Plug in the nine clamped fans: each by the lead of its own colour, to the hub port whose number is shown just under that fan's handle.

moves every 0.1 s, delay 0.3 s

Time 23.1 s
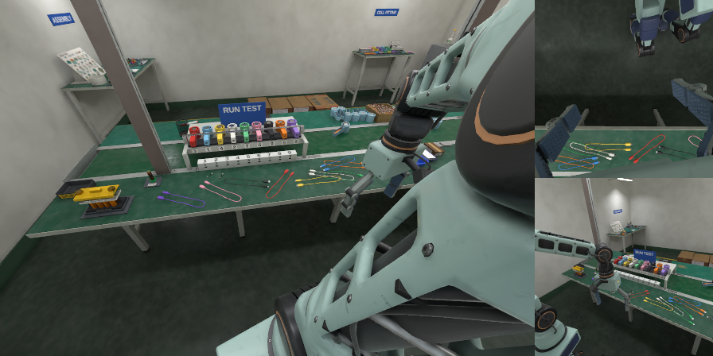C542 R561602334500600500409500458138e523505260

hold
B503499498
B511496494
B522493489
B533489484
B543486479
B550483475
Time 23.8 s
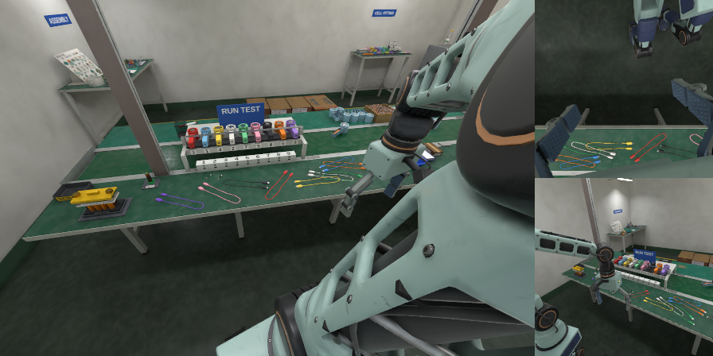C542 R561602334500600500409500458138e523506259

B556480472
B559479470
B562478469
B562478468
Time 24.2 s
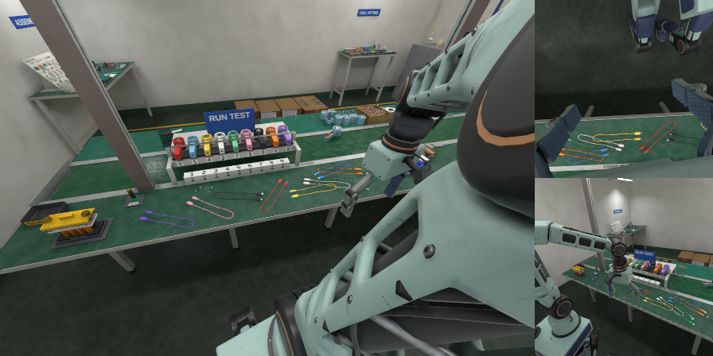C542 R561602334500600500409500458138e524506257

B560479469
B555481472
B550483475
B543485478
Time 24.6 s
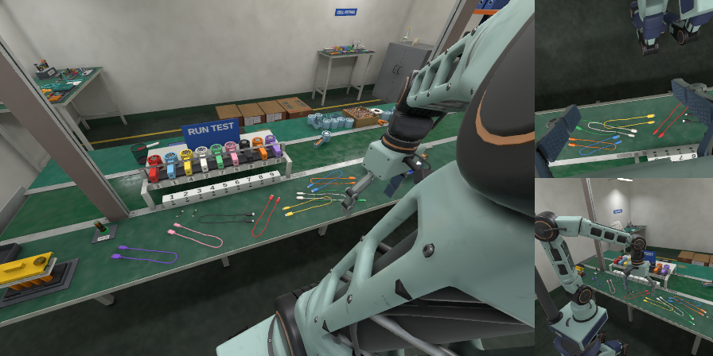C543 R561603334500600500409500458138e524506256

B534488483
B523492488
B513496494
hold
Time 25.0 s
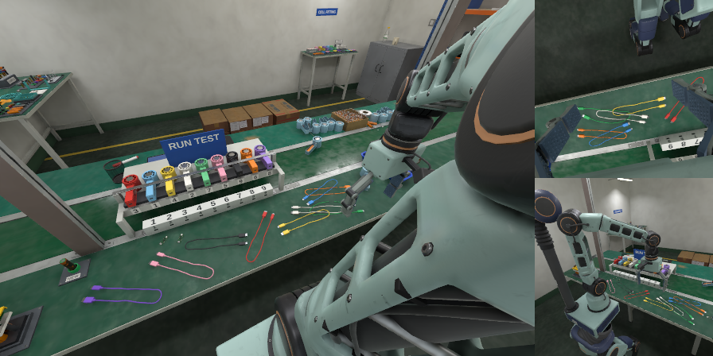C543 R561603334500600499409500458138e523506257

hold
hold
hold
hold
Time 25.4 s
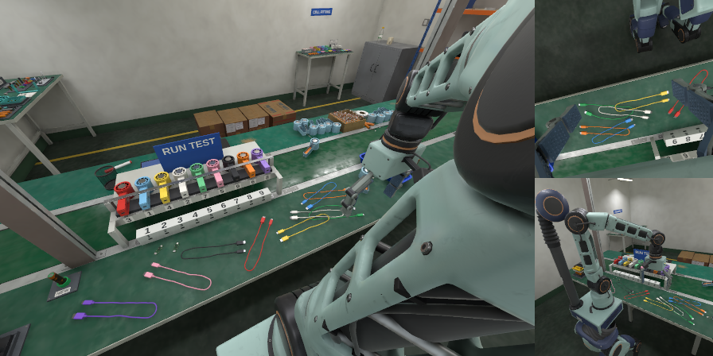C542 R561602334500600499409500458138e523505260

hold
R499500500
R498501500
hold
R500500500
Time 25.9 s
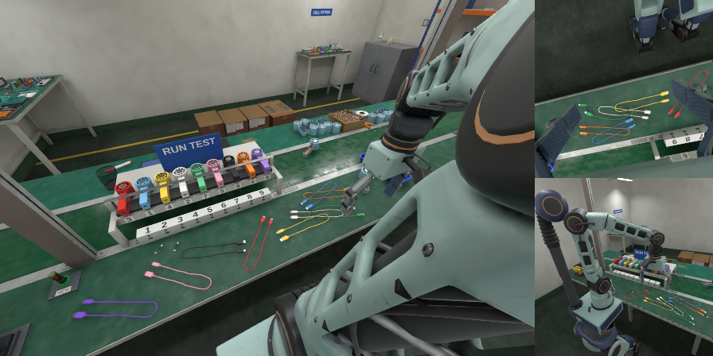C542 R561602334500600500409500458138e523505260

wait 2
R494503503500499500460
R485506506500497500460
R473512512500495500460
R462516518500494500460
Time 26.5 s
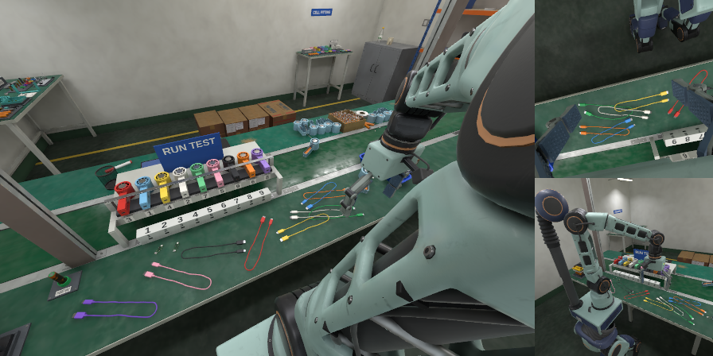C542 R560603334500600500409500458138e523506260

R452521522500493500460
R446524525500492500460
R442526526500491501460
R441525525501490501460
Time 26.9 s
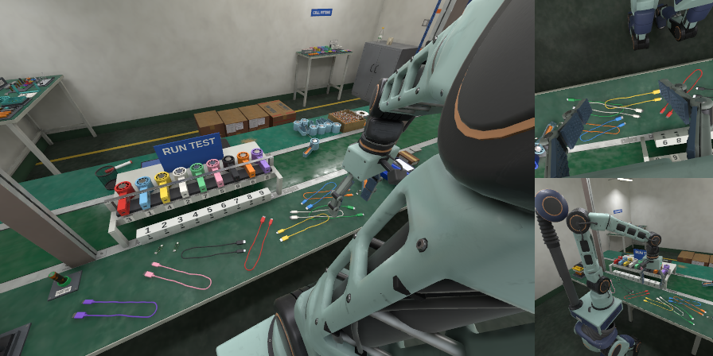C542 R549607339500600499412500452102e522505263

R441524518501490501468
R440523510501491501500
R440521500501491501500
R438520492501491501500
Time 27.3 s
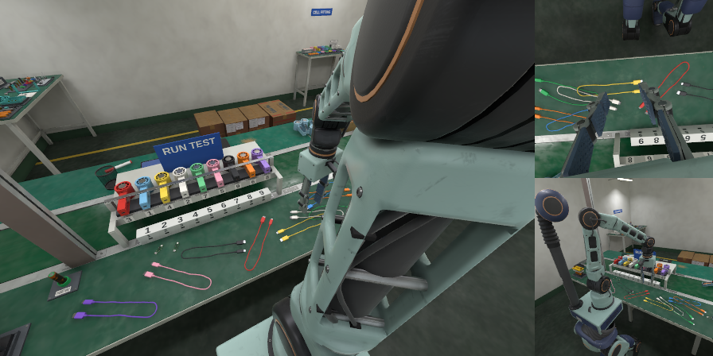C542 R526618350501600499419500441044e516505275

R437520486500491501500
R437520484500490501500
R437519483501490501500
R437519482500491501500
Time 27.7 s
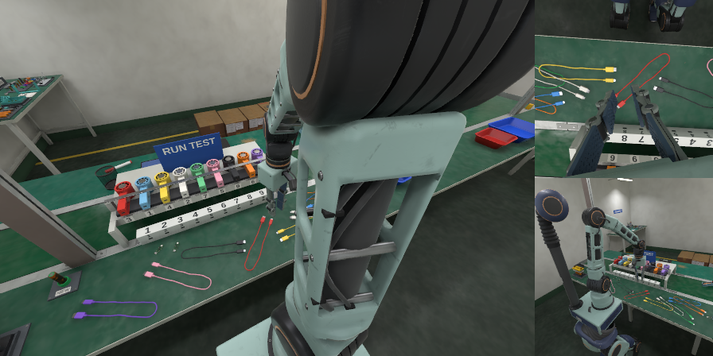C542 R499628351501600500428500430026e509506282

R438519482500491501500
R438519483500491502500
R437519483500491502500
R437520483500491501500e461514508
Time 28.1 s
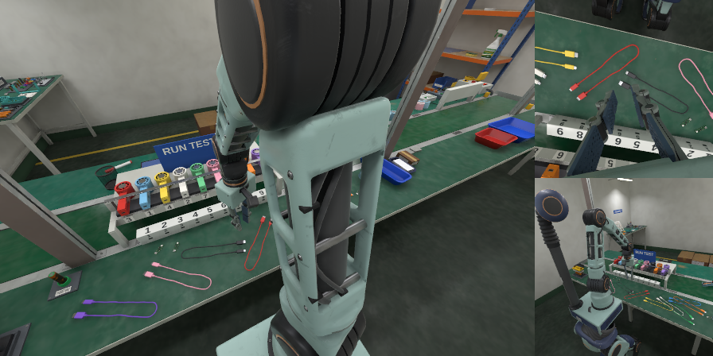C542 R472636344501600500439501421026e499507286

R437520483500490501500
R437519482500490501500
R437519483500491501500
R437520483500491501500
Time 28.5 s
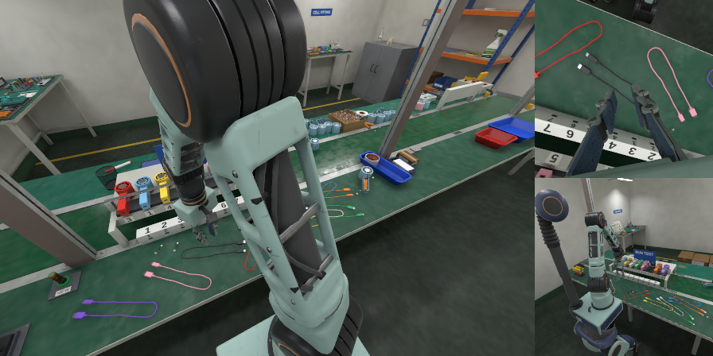C542 R445645337501600500450500413026e484512290

R437520483500491501500
R439519484500491502500
R443517485500491502500
R453514488500493501500
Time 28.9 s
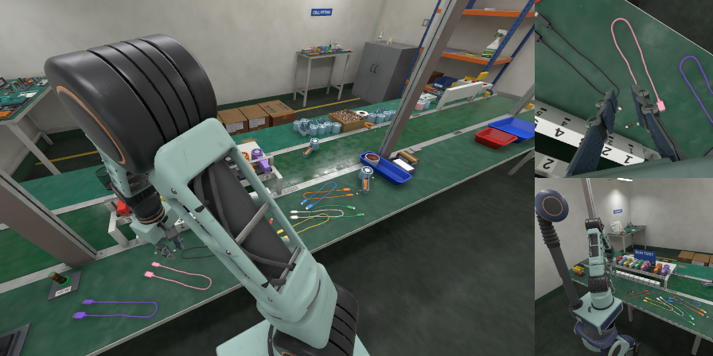C542 R418654329501600500463500407026e467522292

R467510491500495501500
R479506495
R490502498
R497501500500499501500
